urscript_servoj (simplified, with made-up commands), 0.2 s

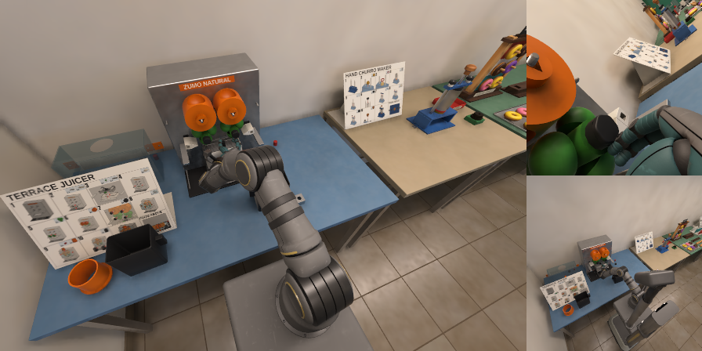R joints -5 59 18 87 53 -76 57, 672 38 223, 100 0 -1, 0 -100 -10, 42, tips 13 13 105, 15 69 105, 3 66 106. Torso joints 578. Base. Camera 13 132 785, 60 -23 -77, -36 -93 0
servoj([-0.0909, 1.0254, 0.3131, 1.5161, 0.9213, -1.3255, 0.9898])
rq_move(122)
set_thumb([0.013, 0.013, 0.105])
set_index([0.015, 0.069, 0.105])
set_middle([0.003, 0.066, 0.106])
set_torso([0.578])
set_base([0.000, 0.000, 0.0000])

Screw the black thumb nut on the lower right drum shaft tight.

servoj([-0.0910, 0.9633, 0.3269, 1.5364, 0.9434, -1.3241, 0.9516])
rq_move(134)
set_thumb([0.013, 0.013, 0.104])
set_index([0.017, 0.061, 0.105])
set_base([0.000, 0.000, 0.0001])
